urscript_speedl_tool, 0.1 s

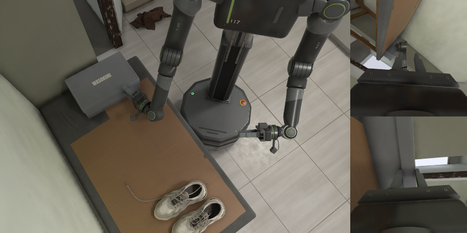R -229 1277 669, -75 9 66, -5 -100 7, 35. L 320 1231 426, -99 12 -1, -9 -82 -56, 30. Camera 1381, 1 92 38, 100 -2 0

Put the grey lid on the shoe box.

speedl(in_tool([0.000, 0.000, 0.000, 0.00, 0.00, 0.00]), a=5) # right
rq_move(135) # right
speedl(in_tool([0.000, 0.000, 0.000, 0.00, 0.00, 0.00]), a=5) # left
rq_move(185) # left
